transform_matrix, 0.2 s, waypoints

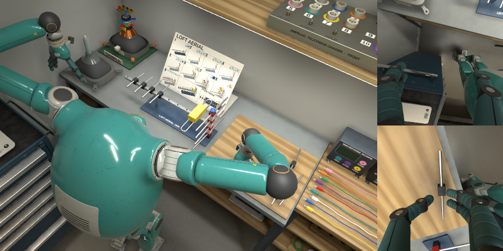R 299 -417 81, 0 0 -100, -88 47 0, 24, tips 0 -21 145, 12 20 146, -12 20 146. L 215 377 334, 0 0 -100, 0 -100 0, 126, tips 0 75 145, 12 -74 147, -12 -74 147. Base. Camera -402 -456 1186, 57 24 -78, 46 -89 6
right matrix: -0.471 -0.882 0.004 0.299 -0.882 0.471 0.004 -0.417 -0.005 -0.001 -1.000 0.081; gripper: 0.024; thumb: 0.000 -0.021 0.145; index: 0.012 0.020 0.146; middle: -0.012 0.020 0.146
left matrix: 1.000 0.000 -0.001 0.215 0.000 -1.000 0.001 0.377 -0.001 -0.001 -1.000 0.334; gripper: 0.126; thumb: 0.000 0.075 0.145; index: 0.012 -0.074 0.147; middle: -0.012 -0.074 0.147
base: 0.000 0.000 0.000

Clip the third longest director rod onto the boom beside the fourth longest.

right matrix: -0.478 -0.878 0.003 0.297 -0.878 0.478 0.005 -0.415 -0.006 0.000 -1.000 0.067; index: 0.012 0.020 0.147; middle: -0.012 0.021 0.147
left matrix: 1.000 0.000 -0.001 0.215 0.000 -1.000 0.001 0.377 -0.001 -0.001 -1.000 0.333
